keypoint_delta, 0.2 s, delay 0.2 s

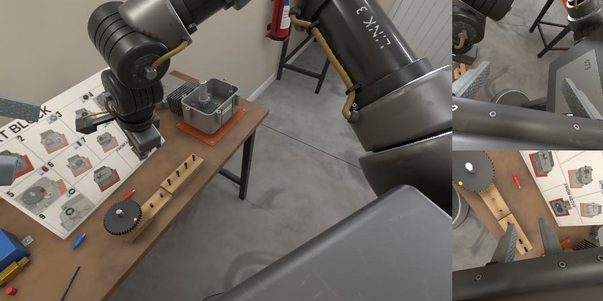R -211 406 346, -30 94 18, -61 -33 72, 34. L -192 144 140, 78 56 26, 47 -26 -84, 110. Base. Camera 623, 0 77 64, 100 0 0

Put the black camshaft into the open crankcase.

R456539447518492422503518415 L500500500 B500500500
